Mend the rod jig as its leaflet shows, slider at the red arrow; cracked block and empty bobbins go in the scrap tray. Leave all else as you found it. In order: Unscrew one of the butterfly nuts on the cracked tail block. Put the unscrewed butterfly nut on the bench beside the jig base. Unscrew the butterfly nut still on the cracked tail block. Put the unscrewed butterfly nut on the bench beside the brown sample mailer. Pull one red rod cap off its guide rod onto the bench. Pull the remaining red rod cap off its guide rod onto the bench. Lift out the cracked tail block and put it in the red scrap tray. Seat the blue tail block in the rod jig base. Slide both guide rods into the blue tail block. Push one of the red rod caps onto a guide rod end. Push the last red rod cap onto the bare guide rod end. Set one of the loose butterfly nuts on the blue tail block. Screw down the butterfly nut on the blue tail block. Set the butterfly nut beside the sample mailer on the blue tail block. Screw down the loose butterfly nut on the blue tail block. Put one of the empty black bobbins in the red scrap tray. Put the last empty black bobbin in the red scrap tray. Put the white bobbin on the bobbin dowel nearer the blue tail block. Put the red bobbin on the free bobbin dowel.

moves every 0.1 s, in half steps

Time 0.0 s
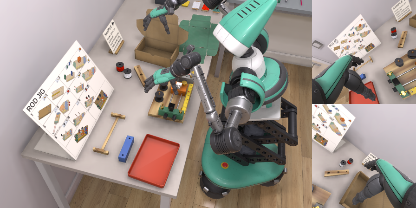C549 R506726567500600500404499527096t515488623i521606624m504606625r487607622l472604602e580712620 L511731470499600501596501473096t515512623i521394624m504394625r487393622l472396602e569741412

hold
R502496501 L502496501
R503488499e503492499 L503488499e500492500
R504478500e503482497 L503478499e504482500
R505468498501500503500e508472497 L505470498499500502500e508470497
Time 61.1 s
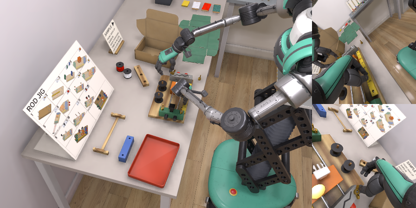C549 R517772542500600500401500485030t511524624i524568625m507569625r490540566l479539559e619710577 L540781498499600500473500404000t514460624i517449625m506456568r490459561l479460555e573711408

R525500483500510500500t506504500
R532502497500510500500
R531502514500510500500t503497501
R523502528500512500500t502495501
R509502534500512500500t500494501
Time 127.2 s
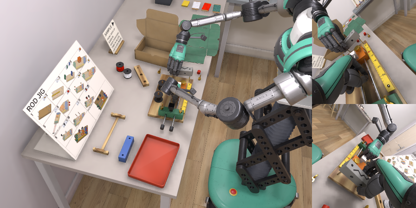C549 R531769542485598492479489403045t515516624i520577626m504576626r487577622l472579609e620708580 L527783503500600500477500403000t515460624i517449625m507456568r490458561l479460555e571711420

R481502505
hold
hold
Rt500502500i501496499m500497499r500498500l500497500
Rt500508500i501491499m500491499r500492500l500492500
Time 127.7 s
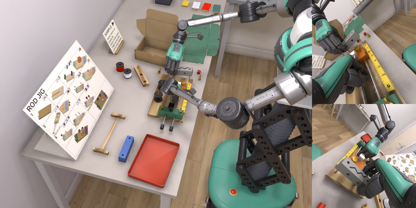C549 R528769543487599492478489403044t515517624i521576626m504576625r487577622l473578609e617708578 L527783503499600500477500403000t515460624i517449625m507456568r490458561l479460555e571711420

Rt500512501i500487500m500488500r500488500l500488500
Rt500511500r500489500l500495500
Rt500497500i500495500r500495500l500495500
Rt501515496i500494498m500497499r500498499l500495500
Rt503531490i499486495m500494497r501496499
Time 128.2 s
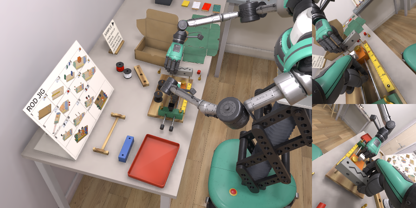C549 R528769543487599492478489403030t515521625i521565626m504565626r487565622l472568609e617708578 L527783503499600500477500403000t515460624i517449625m507456568r490458561l479460555e571711420

Rt505544481i499480492m501491495r501494498
Rt505543481
Rt505543481i499477491m501488495l500498500
R498498499t504541483m500488496
R498496499499500502500t503537485i500479492m500489496r500495499l500498500
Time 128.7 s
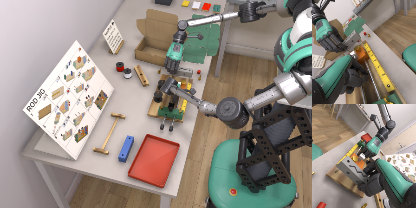C549 R528770544487599492478490403025t516525624i520565625m504565625r488564621l472563609e617708578 L527783503499600500477500403000t515460624i517449625m507456568r490458561l479460555e571711420

R498494499500500504500t502533488i501482494m500491497r500496499
R498490499502500505500t501529490i500484495m500493497r500497499
R499486497501500507500t499526492i499486496m500494498
R498484499t499524493i499487496
R497488501t499522493i500488496m501495498r500498500
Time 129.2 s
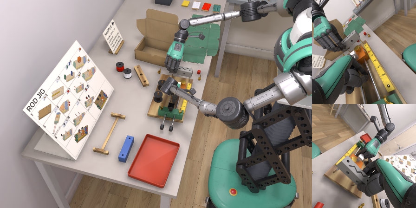C549 R528767543482598493479489403026t516524625i521566626m503565625r487564621l473561609e619708580 L527783503499600500477500403000t515460624i517449625m507456568r490458561l479460555e571711420

R499492502t499521494
R497490501
R497490501t499525493i500486496m500493498r501496499
R497490501t500528491i499485495
Rt500529490m500493497
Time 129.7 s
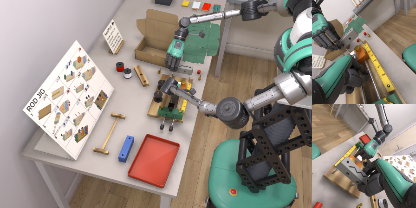C549 R528764543482598493479489403026t515524625i521565625m504565625r488564622l473561609e620707581 L527783503499600500477500403000t515460624i517449625m507456568r490458561l479460555e571711420

hold
Rt500528491
hold
Rt500529490i500484495
hold
R498500499
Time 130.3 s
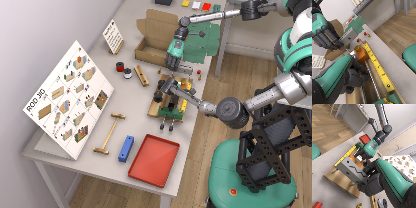C549 R528764543482598493479489403026t515524624i521565625m504565625r488564622l473561609e620707581 L527783504499600500477500403000t515460624i517449625m507456568r490458561l479460555e571711420

Rt500528491i500485496
hold
hold
Rt499526492i499486495m501493498
Rt499525492i499487495
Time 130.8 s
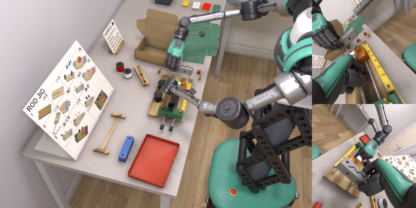C549 R528764543482598493479489403026t515524625i522565626m504565625r488564622l473561609e620707581 L527783504499600500477500403000t515460624i517449625m507456568r490458561l479460555e571711420

R498496499t499524493i499488496m500494498 L502510495t502490497i502510496
R498484495500504500500 L502490495t503481493i504519492m500500499l500500499
R497474488500512500500t499525492i499487496 L493462490498496499500t504473487i506528485m500500498r500500498l500499498
R496474474500522500500e512490516 L476430485500488500500t504473487m500500497r500499497
R497478466500530500500 L458422475500478500500m500500497l500499498
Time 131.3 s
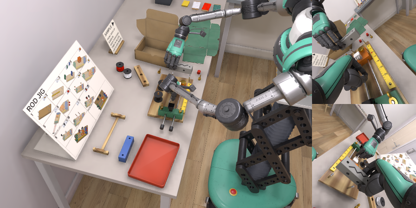C549 R527760541482598495470490405026t515524624i521565625m504565625r488564622l473561609e621706583 L525776502500600499481499402000t512459624i517451625m507456566r490458559l478459554e570709416

R497480462500532500500t500527492i500486496m501493498 L441430465500470500500m500500497r500499498l500499498
R495484461500534500500t500528491 L425448456501466498500m500499498r500499498
R494484460499534502500 L416468452500464500500l500500499
R495484461499534502500t500527491 L411488450500464500500m500499499
R495482461500534500500 L411502450500464500500t505480492i504519491m500499498r499499498l500499498
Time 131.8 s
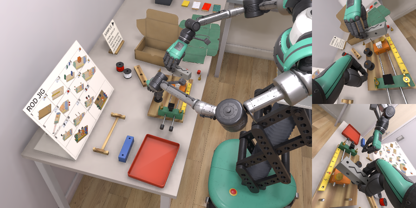C549 R526756531481598500445489417026t515524624i521565626m504565625r488565622l473561609e624705585 L507764491500600500509500400000t512458623i517452625m507455563r490457556l478458552e567703412

R495482461500534500500t500526492 L415514450500464500500t504489496i503510496m500499497
R495482461500534500500 L419528451499464502500t503499499i501501499r500499498l500499498
R495484461500534500500 L430534461499470502500t502499499i500501499m500501501r500501501l501501501
R495484463500532500500t500525493i499487496 L449528471499478502500m500501504r500502503l501502503
R496486470499528502500 L470518485499486502500m500501505r500502504l501502504
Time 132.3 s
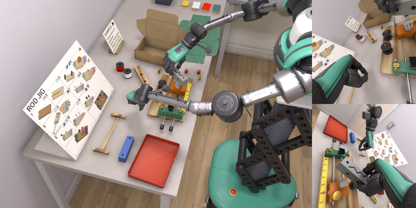C549 R525751520482598506420489440026t515524625i521565626m505565625r488565622l473561609e621708581 L485770479501600500540500408000t514460623i518449625m507455562r490457556l478458551e565701420

R498490479500522500500 L486508492t501498499m500501504r500501503
R499492487500512500500t500524493m500494498 Lm500501503r500500502l501501502
R499496493 L500498500499500502500r500500502
R501500498500502500500 Lm500500502
hold
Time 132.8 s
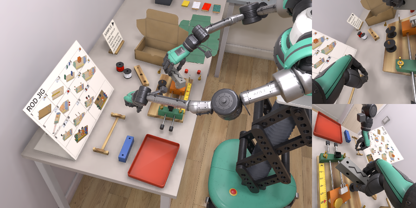C549 R524749517482598508415489449026t515524625i521565625m504565625r488565622l473561609e620710578 L483771478500600500543500410000t514460623i518449625m507456567r490458560l479460554e565701422

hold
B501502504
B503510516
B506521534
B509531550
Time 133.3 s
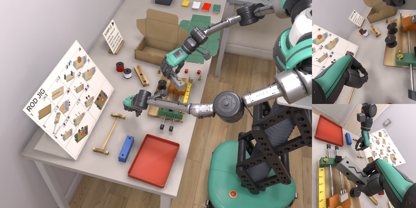C549 R521749509482598507417488446026t515524625i521565625m504565625r488565622l473561609e612710573 L482770467500600499547499412000t514460623i518449625m507456568r490458560l479460554e565701414

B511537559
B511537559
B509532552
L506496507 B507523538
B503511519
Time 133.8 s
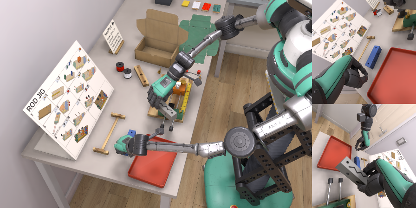C549 R508750464481598504429490430026t515524625i521565625m504565625r488565622l473561609e586710548 L477772416500600501563500423000t514460623i518449625m507456568r490458560l479460554e571701383

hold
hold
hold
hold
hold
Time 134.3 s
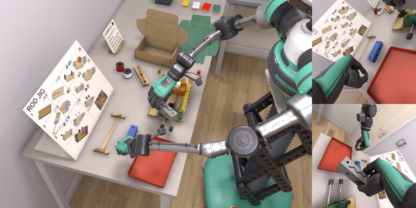C549 R508749465481598503430489430026t515524625i521565625m504565625r488565622l473561609e585710548 L478771417500600500564500423000t514460623i518449625m507456568r490458560l479460554e571701382

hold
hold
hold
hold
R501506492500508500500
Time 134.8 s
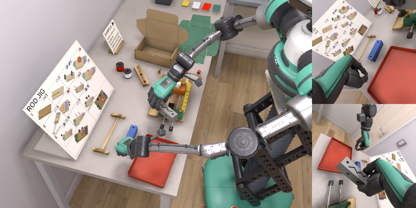C549 R508749464481598503430489430026t515524625i521565625m504565625r488565622l473561609e585710547 L478771416500600500564500423000t514460623i518449625m507456568r490458560l479460554e571701382

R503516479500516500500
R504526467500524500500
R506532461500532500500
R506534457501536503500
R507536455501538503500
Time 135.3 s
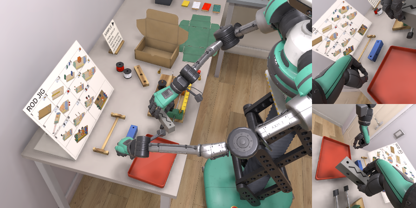C549 R509757456482598508415489449026t515524625i521565625m504565625r488565622l473561609e585717536 L478771416500600500564500423000t514460623i518449625m507456568r490458560l479460554e571701382

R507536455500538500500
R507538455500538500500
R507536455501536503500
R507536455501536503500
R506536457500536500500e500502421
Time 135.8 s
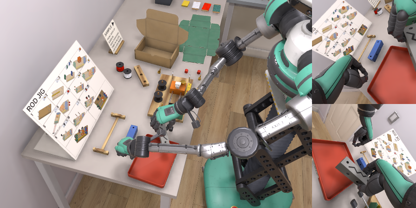C549 R510767444485598513402488481026t515524625i521565625m504565625r488565622l473561609e586722516 L478771416500600500564500423000t514460623i518449625m507456568r490458560l479460554e571701382

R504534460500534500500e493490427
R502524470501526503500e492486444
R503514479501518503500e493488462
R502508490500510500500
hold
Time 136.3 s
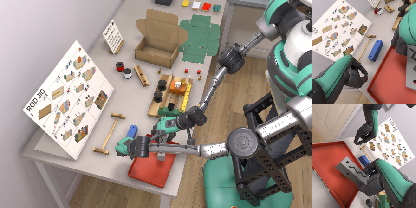C549 R511773437489598517401488503026t515524625i521565625m504565625r488565622l473561609e585720502 L478771416500600500564500423000t514460623i518449625m507456568r490458560l479460554e571701382

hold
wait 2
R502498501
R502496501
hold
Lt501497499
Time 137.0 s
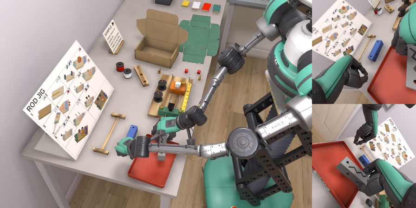C549 R511773437489598516401488503026t515524625i521565625m504565625r488565622l473561609e585720503 L478771416500600500564500423000t514460623i518449625m507456568r490458560l479460554e571701382

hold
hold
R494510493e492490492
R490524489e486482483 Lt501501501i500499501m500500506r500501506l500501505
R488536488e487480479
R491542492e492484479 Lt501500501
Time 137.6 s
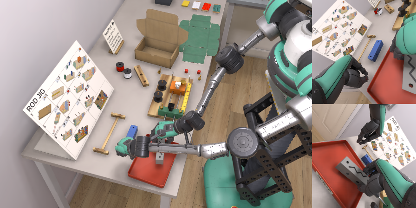C549 R509778435489598517401488503026t515524625i521565625m504565625r488565622l473561609e582717499 L478771416500600500564500423000t514461624i518448626m507456573r490459565l479461558e571701382

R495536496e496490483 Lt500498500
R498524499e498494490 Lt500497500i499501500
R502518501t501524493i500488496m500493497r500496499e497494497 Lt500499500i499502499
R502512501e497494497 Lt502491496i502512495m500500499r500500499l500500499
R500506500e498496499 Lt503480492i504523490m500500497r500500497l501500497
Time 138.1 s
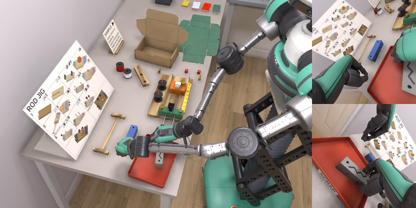C549 R509785435489598516401488503026t515524625i521565625m504565625r487564622l473561609e581715496 L478771416500600500564500423000t514459624i518450625m507456574r490459565l478461559e571701382

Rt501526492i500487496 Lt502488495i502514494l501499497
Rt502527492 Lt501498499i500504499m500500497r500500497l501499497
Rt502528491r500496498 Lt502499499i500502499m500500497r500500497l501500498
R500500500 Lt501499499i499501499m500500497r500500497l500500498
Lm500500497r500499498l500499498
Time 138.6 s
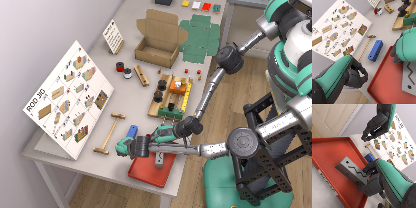C549 R508785435489598516401488503026t515524625i522565625m504565625r487564621l473561609e581714496 L478771416500600500564500423000t514461623i518450625m507456568r490459561l479460555e571701382

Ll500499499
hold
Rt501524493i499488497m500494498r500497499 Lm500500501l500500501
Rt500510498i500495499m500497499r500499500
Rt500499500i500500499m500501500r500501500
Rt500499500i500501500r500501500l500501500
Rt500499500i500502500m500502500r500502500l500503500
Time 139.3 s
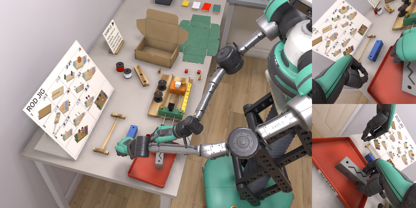C549 R509785435489598516401488503029t516522625i522566625m504566625r487565621l473561609e581714496 L478771416500600500564500423000t514461623i518450625m507456568r490458560l478460555e571701382

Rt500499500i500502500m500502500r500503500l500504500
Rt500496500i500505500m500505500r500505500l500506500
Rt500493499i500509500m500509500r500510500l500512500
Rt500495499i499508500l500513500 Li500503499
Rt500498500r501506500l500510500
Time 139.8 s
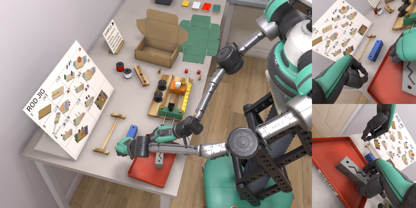C549 R509785435489598516401488503044t515516624i522575625m504575625r487575622l473575609e581715496 L478771416500600500564500423000t514461623i518450625m507456568r490458560l478460555e571701382

R500498500t500501500i499501500 L500498500
R500486500 L500486500
R499470502e482484516 L500472500
R491450516498504499500e468472532 L501466498
R478438534496508498500e462466547 L500466500
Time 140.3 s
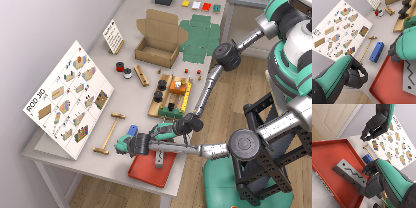C549 R508779436489598516401488504045t515517624i521576625m504576625r488577621l473579609e578712500 L478766416500600500564500423000t514461623i518450625m507456568r490458560l478460555e572700379

R470440554495512496500e470472554 L502478501
R461450568493516495500e480478557
R457464577492518494500
R456476581493518495500 L500500500
R455488583493516497500
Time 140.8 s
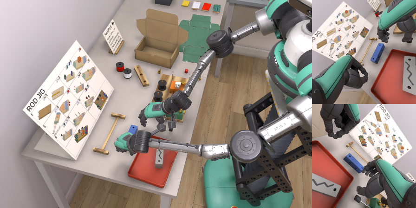C549 R498767454495599511402493519045t515517624i521576625m504576625r488577621l473579609e572706515 L478763416500600500564500423000t514461623i518450625m507456568r490458560l478460555e572699378

R453496582493516497500
R454506585493518497500
R455514583493518497500e499492528
R459524578492518499500e498494519
R462528573492516499500
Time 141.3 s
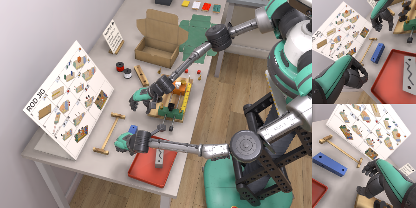C549 R487769474499600505406497533045t515517624i521576625m504576625r488577621l473579609e572705523 L478763416500600500564500423000t514461623i518450625m507456568r490458560l478460555e572699378

R471526557494512499500
R480518539496508498500
R489510519498504499500
hold
hold
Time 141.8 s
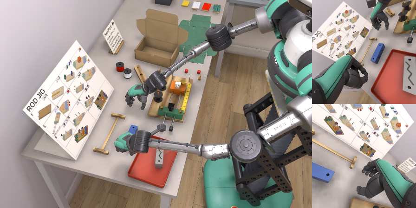C549 R481774485500600500409500541045t515517624i521576625m504576625r488577621l473579609e572705523 L478763416500600500564500423000t514461623i518450625m507456568r490458560l478460555e572699378

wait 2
Rt499498501i500503501m500501501
Rt499490502i501512502m500508502r500489496l500496500
Rt500480501i502522501m501518502r501473483l504477494
Rt500476498i502522498m502525499r502466463l506463476
Rt500481497i502516497m502521498r502476453l505467457
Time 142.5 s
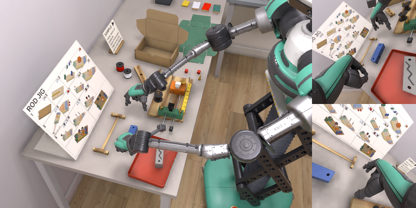C549 R481774485500600500409500541083t515498625i523598627m505594627r489549602l477554601e572705523 L478763416500600500564500423000t514461623i518450625m507456568r490458560l478460555e572699378

Rr501491465l502483462
Rm501505499l500498478
Rr500500495l500501491
Rr500500498l500501497
Rl501500498 B501506508
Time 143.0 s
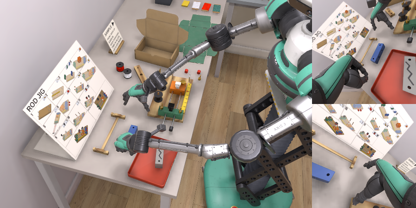C549 R481774485500600500409500541096t515488623i524604625m506606625r490540567l478539561e572705523 L478763416500600500564500423000t514461623i518450625m507456568r490458560l478460555e572699378

Rl501500498 B503516525
B505526540
Rl500500499 B506529545
B505526538
B503515521
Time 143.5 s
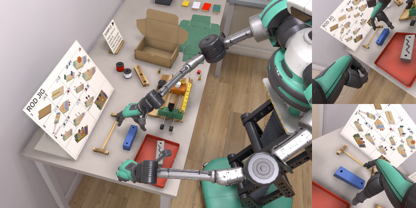C549 R477774451500600501404500529096t515487623i524604625m506606625r490540566l479539559e562705502 L482764382500600500573500432000t514461623i518450625m507456568r490458560l478460555e580699358

hold
hold
hold
hold
Lt501497499
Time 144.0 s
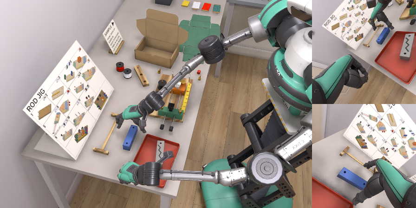C549 R477774452500600500404500528096t515487623i524604625m507606625r490540566l478539559e562705501 L483763383500600499574500433000t514461623i518450625m507456568r490458560l478460555e581699357

hold
hold
Lt501497500
hold
Rt500501500i500499500m500498500
